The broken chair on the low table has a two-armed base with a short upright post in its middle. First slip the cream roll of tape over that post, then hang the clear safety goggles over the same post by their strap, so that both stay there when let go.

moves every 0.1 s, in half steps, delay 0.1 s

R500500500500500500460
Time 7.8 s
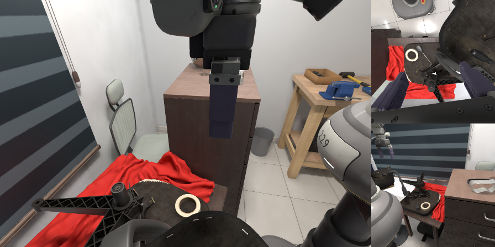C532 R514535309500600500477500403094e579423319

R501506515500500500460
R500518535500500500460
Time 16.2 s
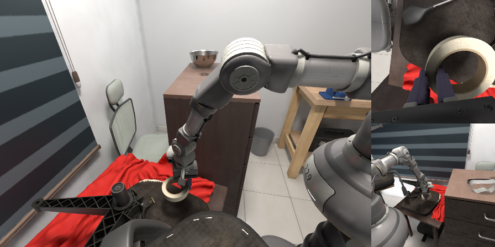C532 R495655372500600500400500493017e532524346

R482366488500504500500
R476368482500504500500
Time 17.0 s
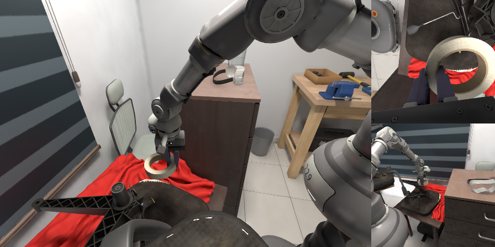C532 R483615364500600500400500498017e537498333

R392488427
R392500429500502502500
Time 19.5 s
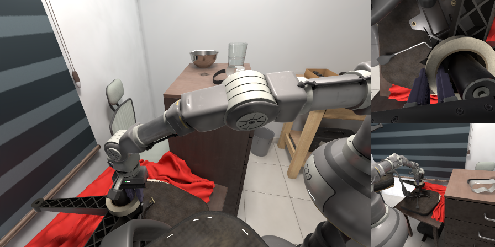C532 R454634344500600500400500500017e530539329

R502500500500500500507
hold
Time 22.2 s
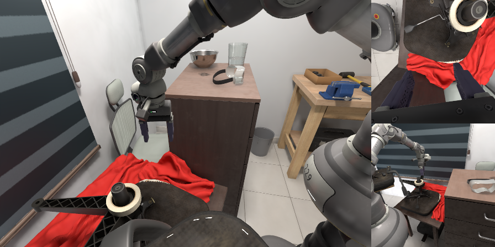C532 R477588370499600500400499500072e543488334

R578416587
R579422589
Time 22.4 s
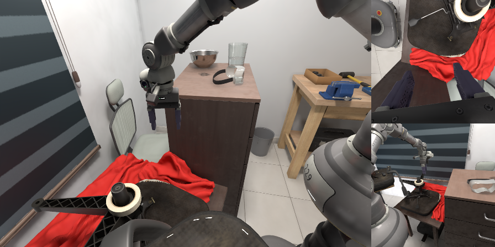C532 R483580377499600500400499500072e547482337

R583424592
R585430592
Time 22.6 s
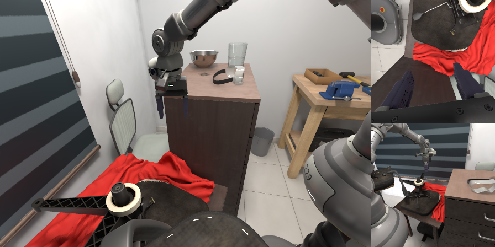C532 R490574384499600500400499499072e551476339

R584434594
R586442597
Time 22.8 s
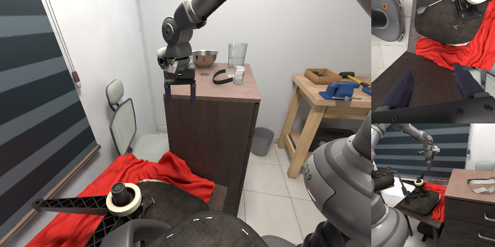C532 R497568391499600500400499499072e556472343

R588446597
R589452600
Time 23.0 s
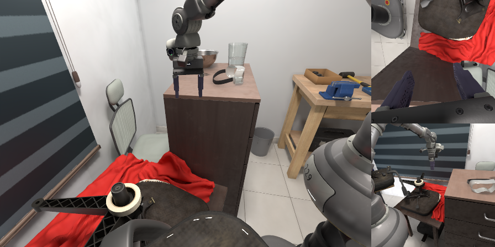C532 R503563399499600500400499499072e559469346

R591458600
R593464602
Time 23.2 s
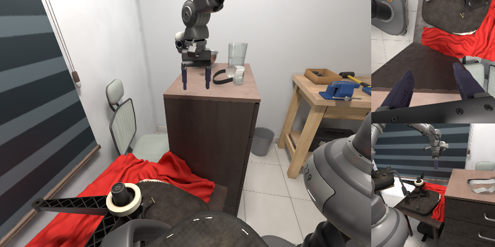C532 R511559407499600500400499499072e563467350

R593470602500498500500
R592474604
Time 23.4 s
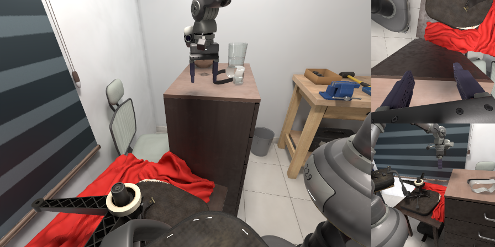C532 R518556416500600500400500499072e566466353

R595480603
R594488605
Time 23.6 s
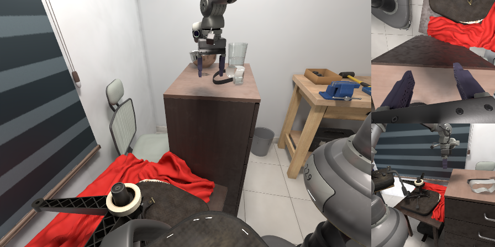C532 R526553425499600500400499499072e569465358

R594492605500500498500
R594498605e516524563
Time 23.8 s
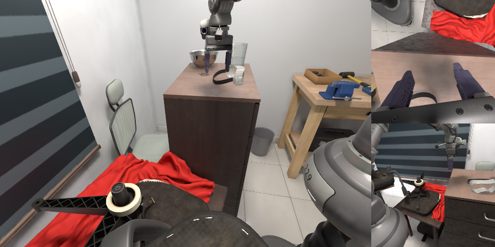C532 R534552433499600500400499498072e571466363

R594502605
R594508605
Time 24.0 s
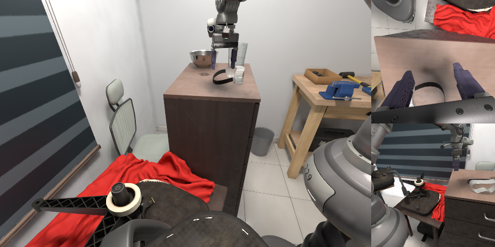C532 R539552440500600500400500498072e573467368

R596508605
R595510603
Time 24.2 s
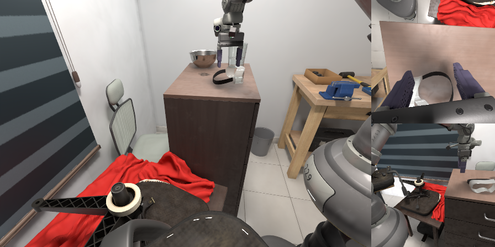C532 R547552449500600500400500498072e574470374

R590510598
R576508584
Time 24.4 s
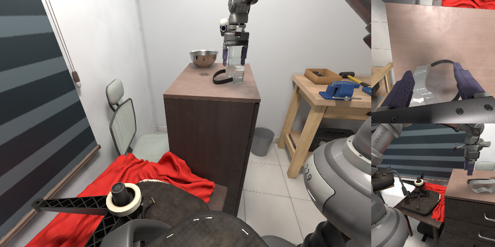C532 R557553460500600499400500498072e577473380

R560506566
R538504540
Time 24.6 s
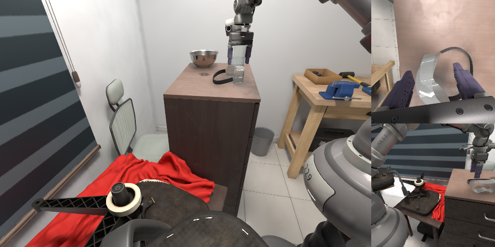C532 R562553465500600499400500498072e580477386

R518502519
hold
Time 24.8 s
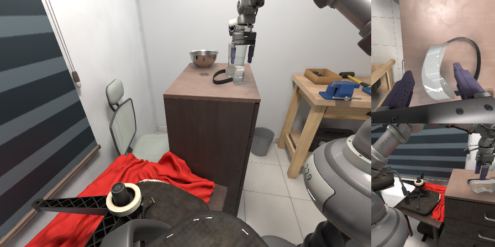C532 R567554471500600499400500498072e582479390

hold
hold
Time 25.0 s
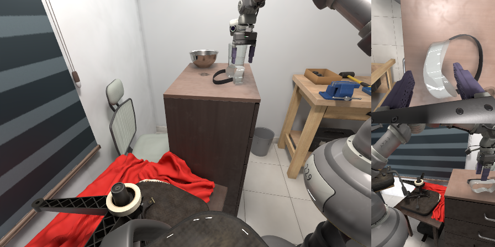C532 R568554472500600500400500498072e582480391

R500508516
R500516533
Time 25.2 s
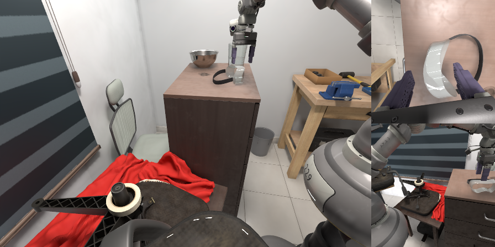C532 R568554473500600500400500498072e582480391

R502528544500498500500
R502534542
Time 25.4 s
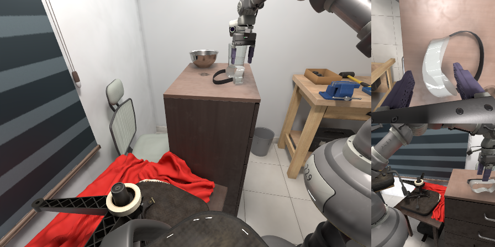C532 R568556475500600500400500498072e582482393

R501536529
R500534516
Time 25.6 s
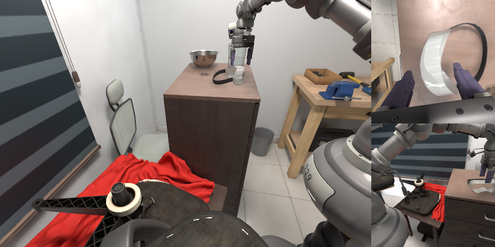C532 R569559479500600500400500498072e583486396

R500536510
R501536504
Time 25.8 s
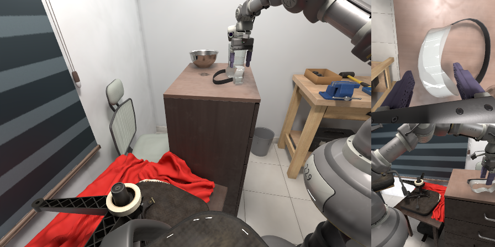C532 R569562480500600500400500498072e583489398

R500538500
R500534500
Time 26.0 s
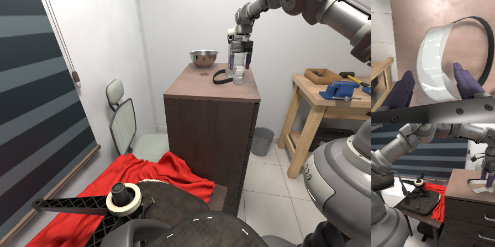C532 R569565481500600500400500498072e582490399

R499524498
R500512500
